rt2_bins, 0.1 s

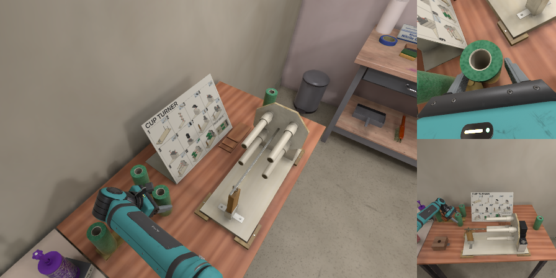R 661 -418 88, -38 -60 -71, -84 54 0, 76. Base. Camera 373 -38 948, 19 -63 -76, -95 -31 2

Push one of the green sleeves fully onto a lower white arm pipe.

0 128 128 127 128 128 128 85 128 128 128
